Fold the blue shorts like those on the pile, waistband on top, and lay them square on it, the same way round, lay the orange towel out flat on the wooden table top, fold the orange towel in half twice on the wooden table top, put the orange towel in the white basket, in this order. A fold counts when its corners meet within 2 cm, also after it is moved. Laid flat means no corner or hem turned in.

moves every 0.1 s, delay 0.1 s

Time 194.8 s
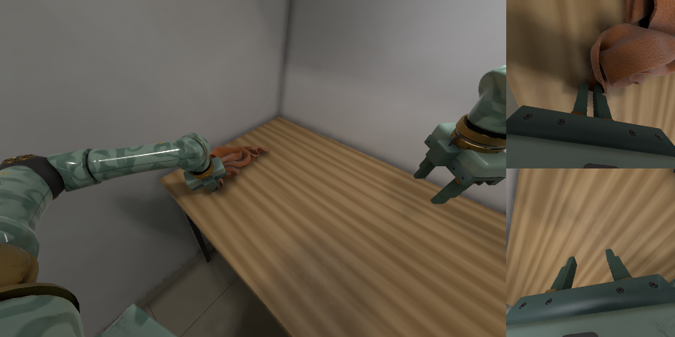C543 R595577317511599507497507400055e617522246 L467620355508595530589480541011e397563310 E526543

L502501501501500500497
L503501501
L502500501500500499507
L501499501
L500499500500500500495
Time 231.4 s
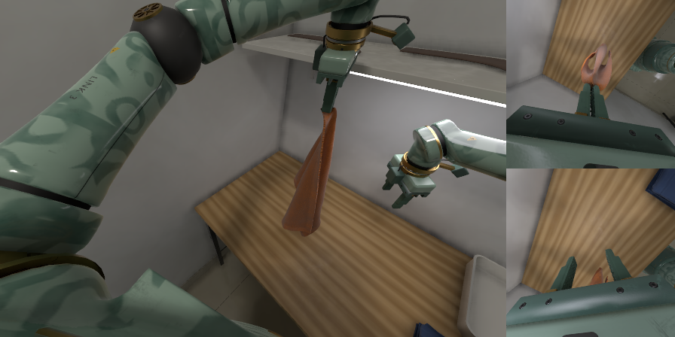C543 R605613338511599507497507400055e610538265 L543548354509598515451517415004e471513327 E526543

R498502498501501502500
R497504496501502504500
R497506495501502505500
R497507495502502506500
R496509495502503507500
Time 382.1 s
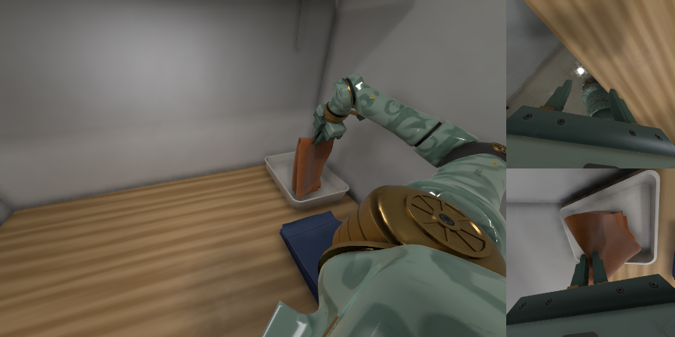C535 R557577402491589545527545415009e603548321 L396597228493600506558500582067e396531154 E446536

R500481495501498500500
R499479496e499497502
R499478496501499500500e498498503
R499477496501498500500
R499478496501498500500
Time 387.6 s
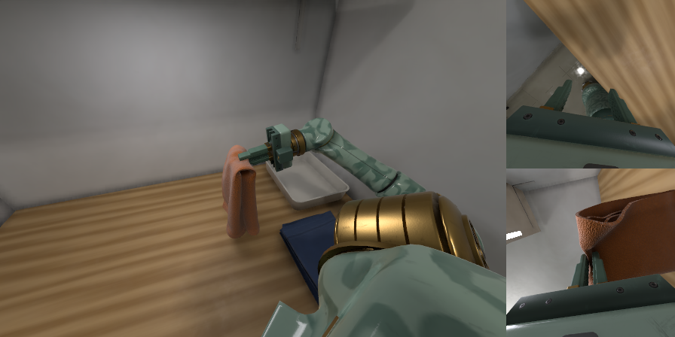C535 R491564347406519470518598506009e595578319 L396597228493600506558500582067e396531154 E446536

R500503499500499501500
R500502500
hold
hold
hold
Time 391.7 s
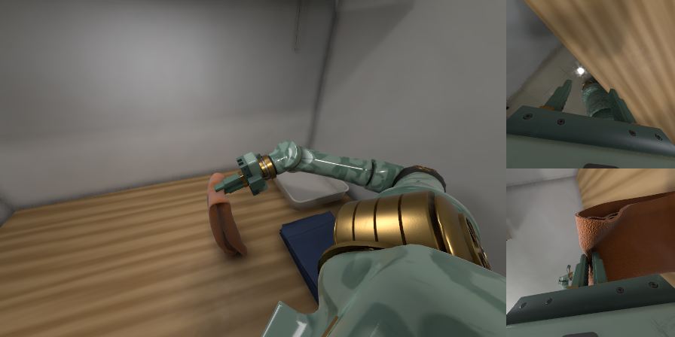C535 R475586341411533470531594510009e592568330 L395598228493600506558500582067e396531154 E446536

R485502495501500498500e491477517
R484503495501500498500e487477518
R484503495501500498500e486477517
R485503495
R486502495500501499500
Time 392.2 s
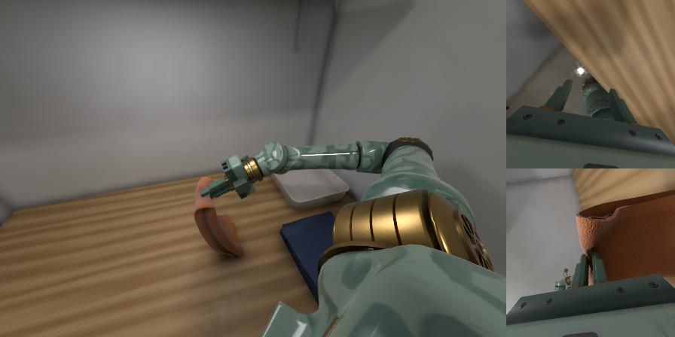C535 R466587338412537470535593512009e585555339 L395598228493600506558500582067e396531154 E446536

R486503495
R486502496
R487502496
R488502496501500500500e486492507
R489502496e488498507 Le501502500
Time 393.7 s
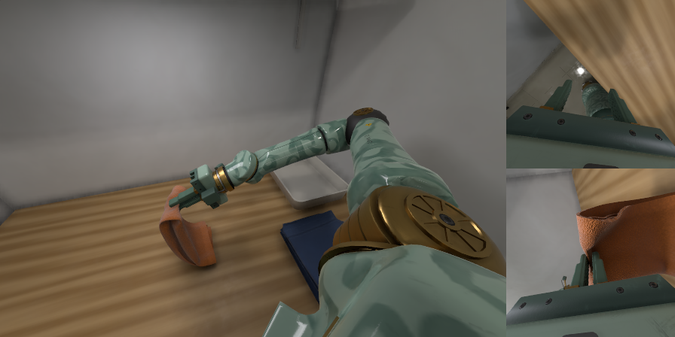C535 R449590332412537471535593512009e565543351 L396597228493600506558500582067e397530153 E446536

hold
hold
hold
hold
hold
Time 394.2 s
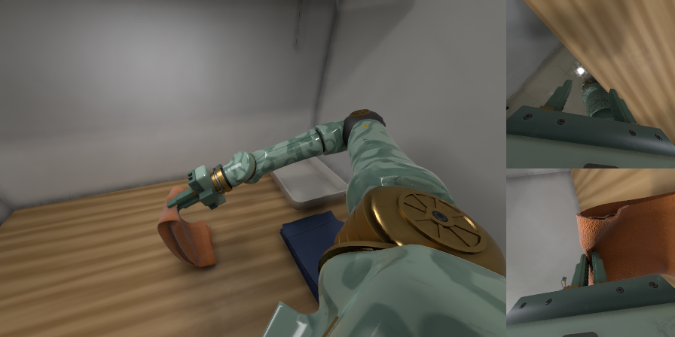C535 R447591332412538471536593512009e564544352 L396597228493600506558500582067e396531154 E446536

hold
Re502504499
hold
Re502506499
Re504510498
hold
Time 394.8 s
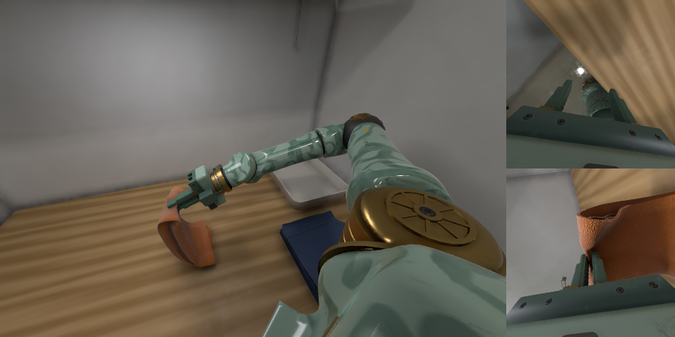C535 R447591332412538470536593512009e564546352 L396597228493600506558500582067e396531154 E446536

R501499500e502508498
Re503510498
hold
R500500499e501506499
R497502498501500498500e496504501
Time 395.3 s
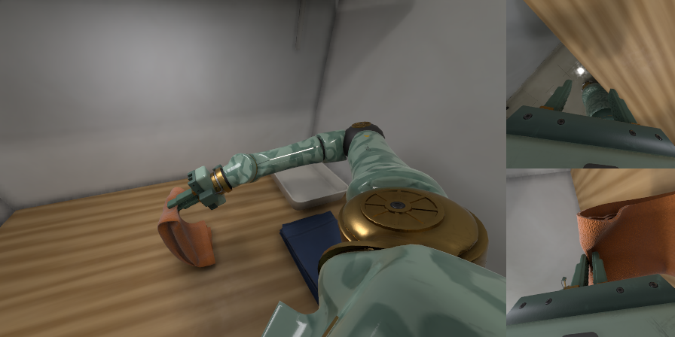C535 R447591332412538470536593512009e565551351 L396598228493600506558500582067e396531154 E446536

R494505498501500496500e492503503
R492507498502500495500
R491509497502500494500
R490509496502500493500
R490510497502500492500
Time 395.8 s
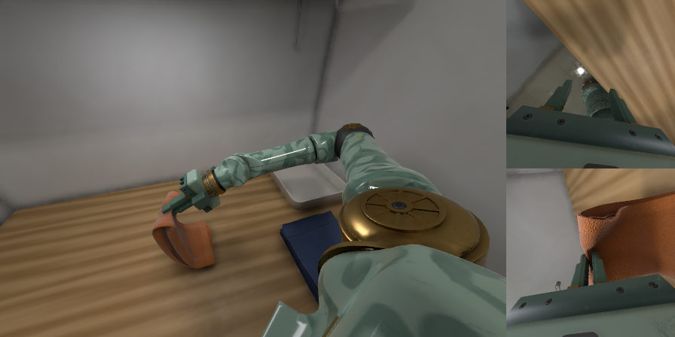C535 R443595330416546471543589514009e561553352 L396597228493600506558500582067e396531154 E446536

R489512497503500492500
R489512496503500491500
R489512497503500491500
R489513496503500490500
R490513496504501489500
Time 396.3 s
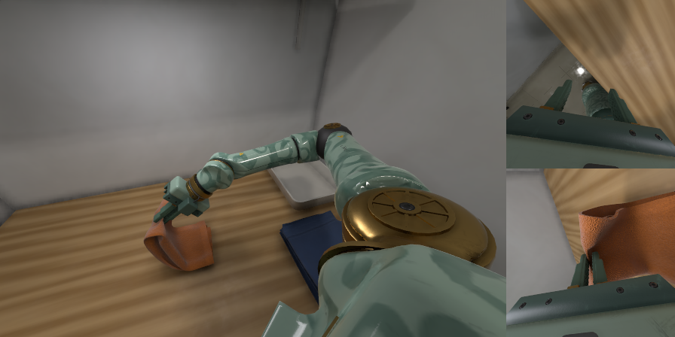C535 R437602328424560474557580519009e550553354 L396597228493600506558500582067e396531154 E446536

R491513496504501489500
R491512497504500488500
R491513497504500487500
R492513497504500487500
R493513497504500488500e471492499
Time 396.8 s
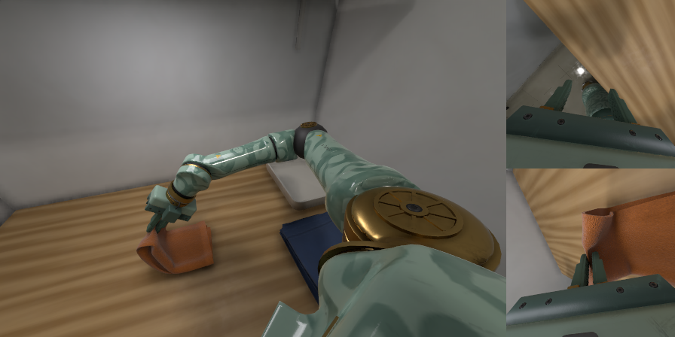C535 R432609326439577480573564524008e536553355 L396597228493600506558500582067e396531154 E446536

R493512497504500488500e470493497
R493512497504500487500e470494496
R494512497504500487500
R495512497504500488500
R495510498504500488500
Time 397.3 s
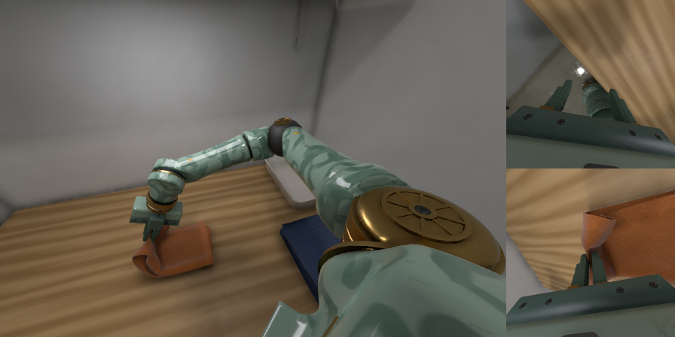C535 R428616325459590486585544529008e520550353 L396597228493600506558500582067e396531154 E446536

R495511498504500488500
R495510498504500489500
R496510498504500489500
R497509498503500490500
R497508498503500490500
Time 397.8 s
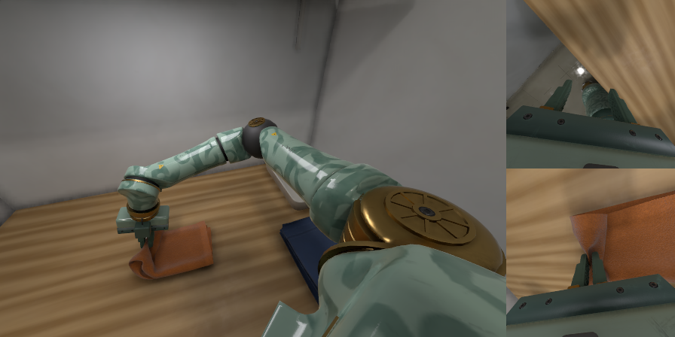C535 R425622324477597492592524531008e505548348 L396597228493600506558500582067e396531154 E446536

R498508499503500491500
R498507499503500492500
R499506499503500492500
R499505499502500493500
R499505499502500494500
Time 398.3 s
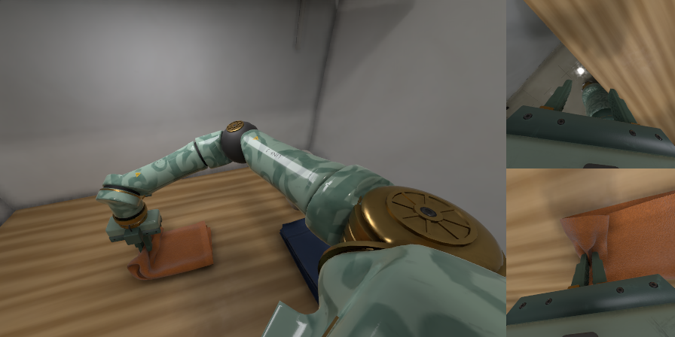C535 R424626324495600498595506532008e494547342 L396597228493600506558500582067e396531154 E446536

R500504499502500495500
hold
hold
R501500500
hold
R500499499500500499500
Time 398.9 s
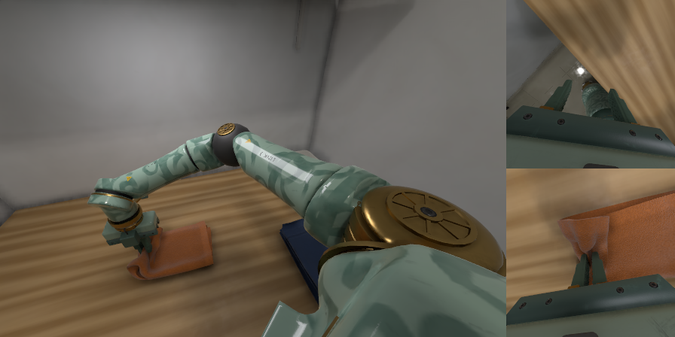C535 R424628324500600500595500532008e490547339 L396597228493600506558500582067e396531154 E446536

R498498499500500498500
R497497499501500498500
R496496498501500497500
R495495498501500497500
R494495498502500496500
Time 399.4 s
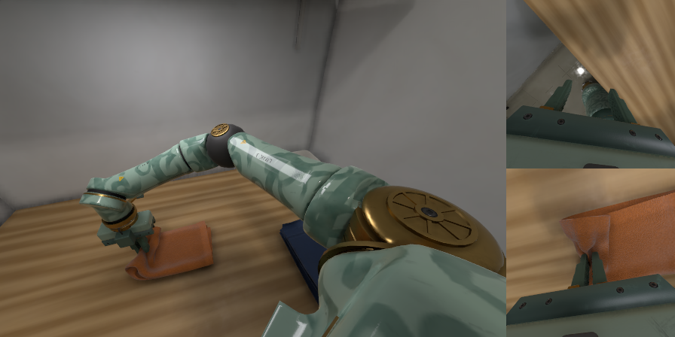C535 R422627323504600501595496532008e488547337 L396597228493600506558500582067e396531154 E446536

R493496498502500496500
R492496497501500496500
R493498497501500496500
R493499497502500496500
R493500497502500496500
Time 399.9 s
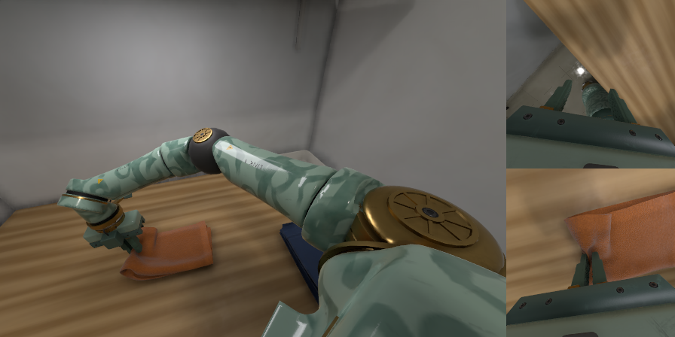C535 R418625322511599504594489532008e481546330 L396597228493600506558500582067e396531154 E446536

R493500497501500496500
R493500497501500496500
R494501498502500496500
R495501498
R496501498501500498500
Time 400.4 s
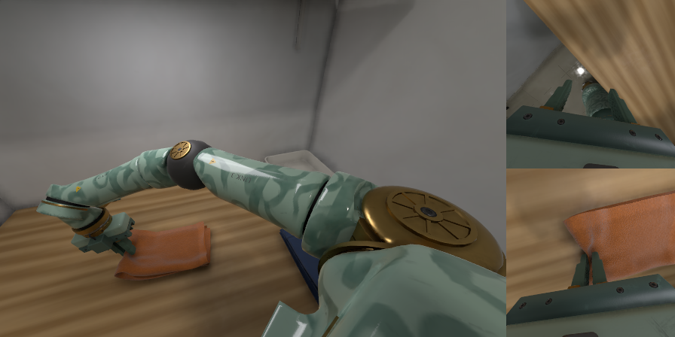C535 R414626321518598506593481531008e473548321 L396597228493600506558500582067e396531154 E446536

R498501499
hold
hold
hold
R501502500
R502506501
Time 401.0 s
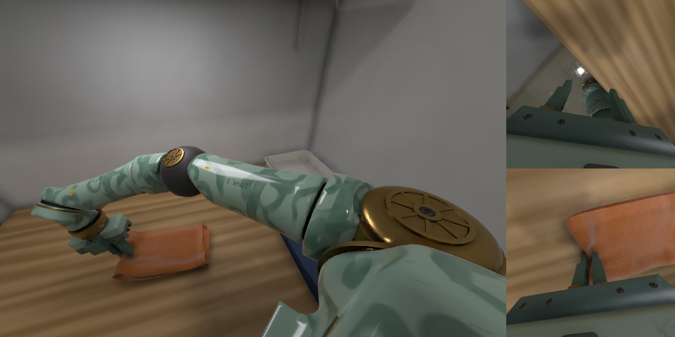C535 R413626320519598507593480531008e471549317 L396597228493600506558500582067e396531154 E446536

R502507501
R502506501500500500508
R500503499499500501500
R498500498499500503510
R496499498499500505500
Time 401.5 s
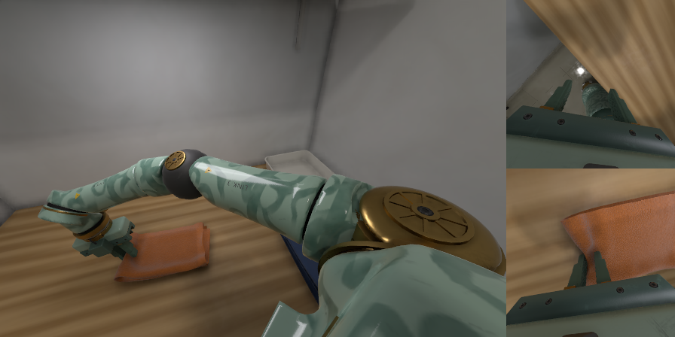C535 R413629320519598506593480532016e472551318 L396597228493600506558499582067e396531154 E446536

R496497499498500506509
R496495499498500507500
R497492499498500507503
R499487499498500506500
R502483500498500505500
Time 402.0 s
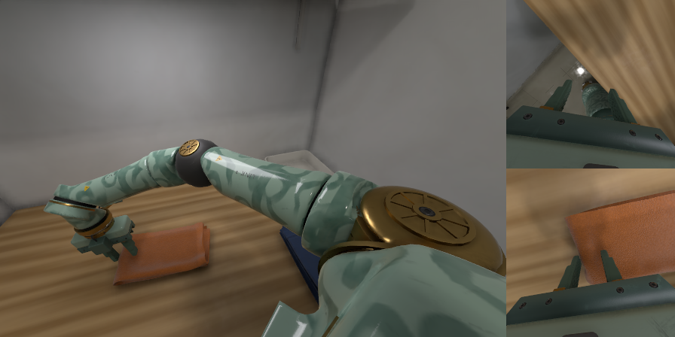C535 R411627320507600503594493532038e476549324 L396597228493600506558499582067e396531154 E446536

R506480501
R510479502499500502500
R512484504499500502500
R514490505
R516493506499500501500
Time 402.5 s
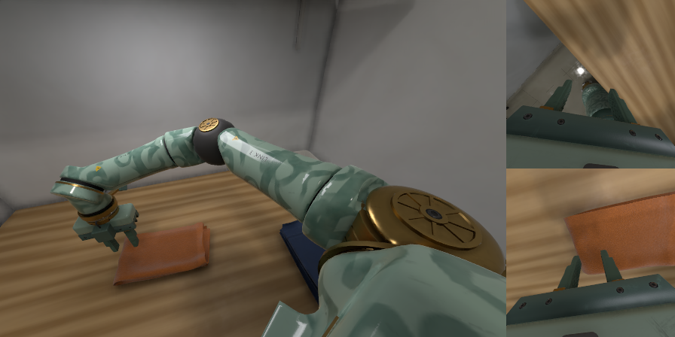C535 R415617321501600501595499532038e483542333 L396597228493600506558499582067e396531154 E446536

R517493507
R519493508500500501500
R521494508499500501500
R523494509499500502500
R524495510499500502500
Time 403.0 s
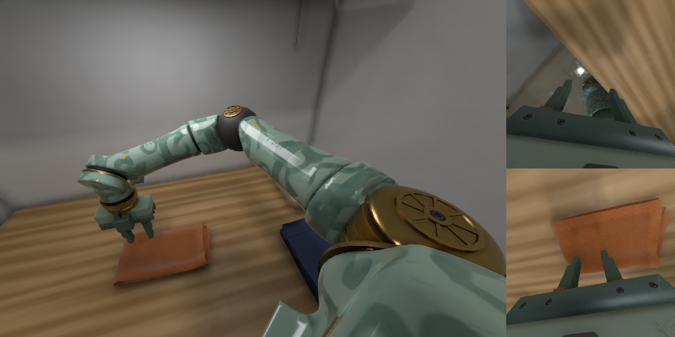C535 R426614325498600499595502532038e493539341 L396597228493600506558499582067e396531154 E446536

R525496511499500502500
R526497511
R526499512500500501500
R526500512499500502497
R526501511499500502500
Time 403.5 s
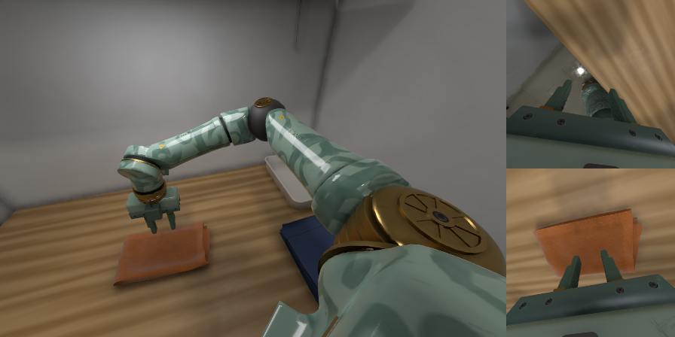C535 R438613331495600499595505532038e508537350 L396597228493600506558499582067e396531154 E446536

R526503511499500502500
R525504511499500502500
R524505511500500502500
R522505511500500502500
R521506511
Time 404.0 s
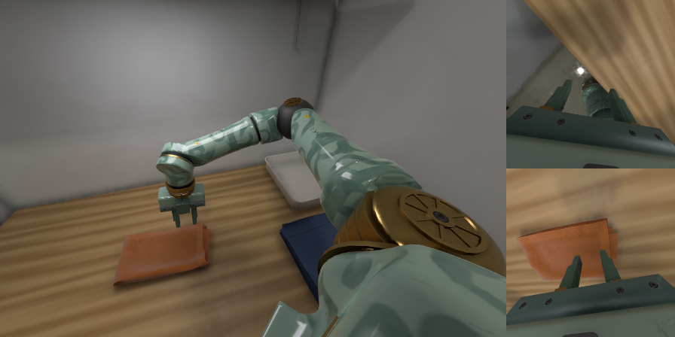C535 R453615338490599497594510532035e525539354 L396597228493600506558499582067e396531154 E446536

R520507510499500501500
R518507508499501501500
R516506507500500501500
R513505506500500501500
R508503504
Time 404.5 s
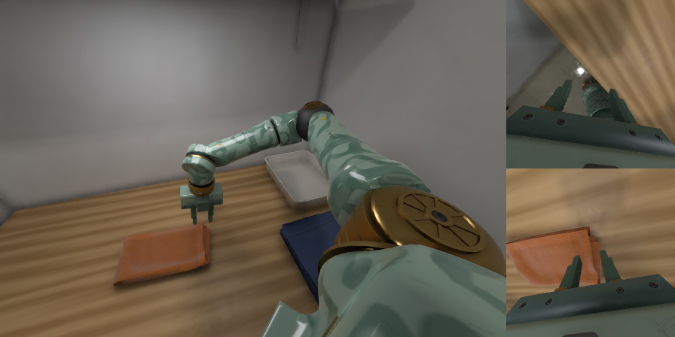C535 R462618343488599496594513532035e537541356 L396597228493600506558499582067e396531154 E446536

hold
hold
hold
R499497499500503500500
R498494499500505500500
R496491499501507500500
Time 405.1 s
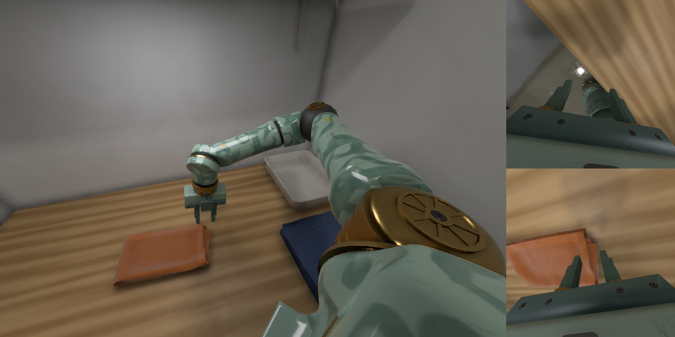C535 R463618344487599496595513530035e539541356 L396597228493600506558500582067e396531154 E446536

R495490500501510499500
R495489499501512499500
R494487499501513499500
R494487498501514499500
R493487498502515499500
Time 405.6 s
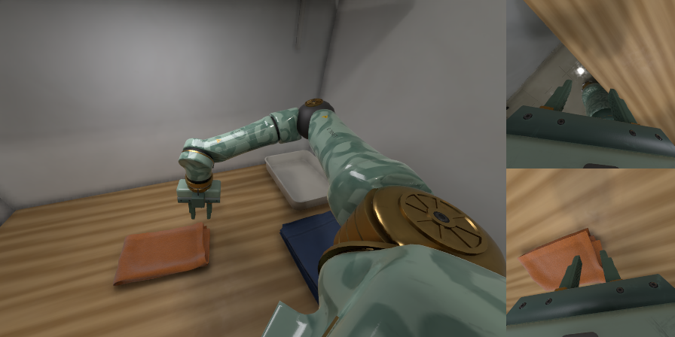C535 R460613344488599500599512511035e536539356 L396597228493600506558500582067e396531154 E446536

R493487498501515499500
R493487498500516499500
R492488498499516499500
R492488497498516499500
R492489497498516499500
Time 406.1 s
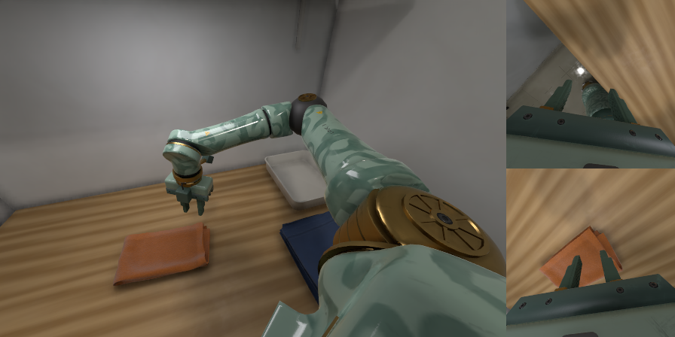C535 R456606343491599504598510482035e531536355 L396597228493600506558500582067e396531154 E446536

R492489497499516500497
R493490497499514500500
R494491497499513500500
R494493498499512499500
R494494498499511499500
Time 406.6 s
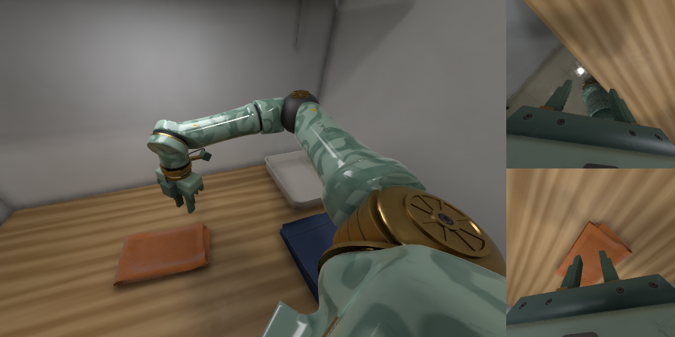C535 R452601341493600504589508455032e526535354 L396597228493600506558500582067e396531154 E446536

R496495498499508500500
R497497498500506500500
R499498499500503500500
hold
hold
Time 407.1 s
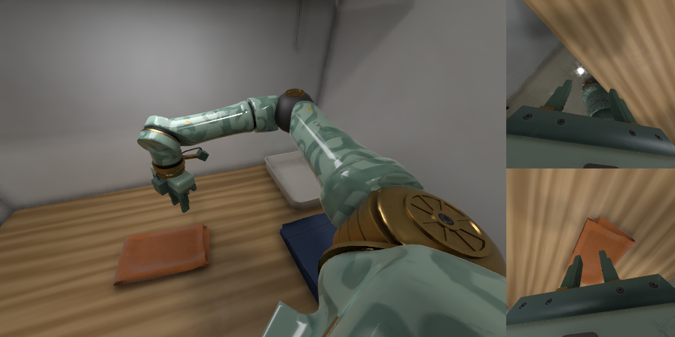C535 R450599340495600504581507442032e523534354 L396597228493600506558500582067e396531154 E446536

hold
B500501497
B501503488
B503506475
R500500500 B504508462
B505511451
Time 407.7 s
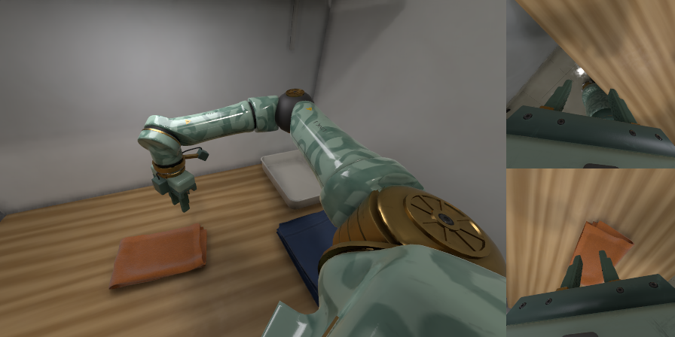C535 R450599340494600504582507443032e523534354 L396597228493600506558499582067e396531154 E446536

B506513442
B507515434
B508516429
B509517426
B509517425
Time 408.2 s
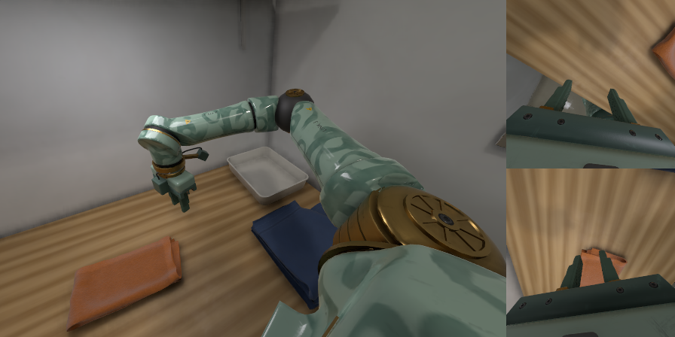C535 R450599340494600504582507443032e523534354 L396597228493600506558499582067e396531154 E446536

B508517427
B507516432
B507514439
B506512446
B504509458
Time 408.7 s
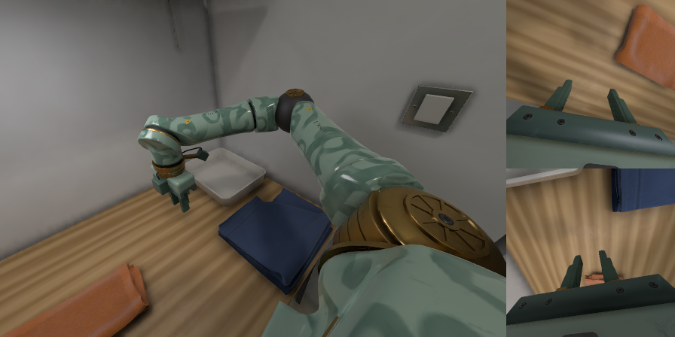C535 R450599340494600504582507443032e523534354 L396597228493600506558500582067e396531154 E446536

B503507470
B502504482
hold
hold
hold
